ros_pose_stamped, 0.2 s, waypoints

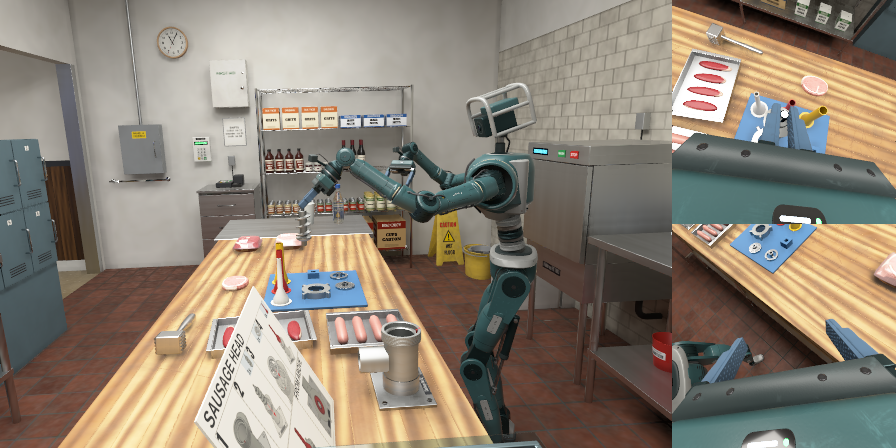R 480 -116 307, 17 69 -70, 97 -23 0, 110. L 624 589 321, 62 36 -70, 49 -87 -1, 11. Base. Camera -17 1925 567, 36 -91 -21, -93 -36 -3
right_pose: {position: {x: 0.4798, y: -0.1163, z: 0.3065}, orientation: {x: -0.725, y: -0.571, z: -0.302, w: 0.238}}
right_gripper: {position: 0.1100}
left_pose: {position: {x: 0.6238, y: 0.5889, z: 0.3211}, orientation: {x: -0.891, y: -0.233, z: -0.375, w: 0.102}}
left_gripper: {position: 0.0115}
base: {forward: 0.0000, left: 0.0000, turn_left: 0.000}

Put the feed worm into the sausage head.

right_pose: {position: {x: 0.4792, y: -0.1169, z: 0.3066}, orientation: {x: -0.725, y: -0.571, z: -0.303, w: 0.238}}
left_pose: {position: {x: 0.6098, y: 0.6323, z: 0.3271}, orientation: {x: -0.874, y: -0.288, z: -0.370, w: 0.127}}
left_gripper: {position: 0.0000}
